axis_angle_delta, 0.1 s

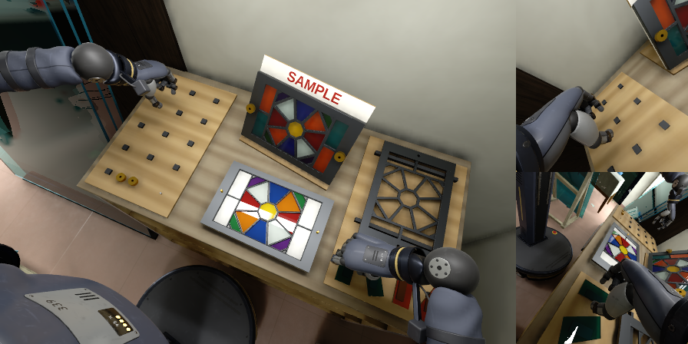R 430 -316 44, 0 0 -100, -16 99 0, 24, tips 15 20 125, 15 74 125, 6 43 74, -10 40 66, -22 39 59. L 550 304 113, 0 0 -100, -100 3 0, 25, tips 15 -19 124, 15 -75 126, 6 -43 74, -10 -40 66, -21 -39 59. Base. Camera 270 -194 708, 34 25 -91, 54 -84 -3

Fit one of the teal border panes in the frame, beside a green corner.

right position: 0.1 0.1 -0.5; gripper: 2.4; thumb: 0.0 0.0 0.0; index: 0.0 0.0 0.1; middle: 0.0 0.0 0.0; ring: 0.0 0.0 0.0; little: 0.0 0.0 0.0
left position: 0.0 0.0 0.0; thumb: 0.0 0.0 0.0; index: 0.0 0.0 0.0; middle: 0.0 0.0 0.0; ring: 0.0 -0.1 0.0; little: 0.0 0.0 0.0
base: 0.0 0.0 0.0
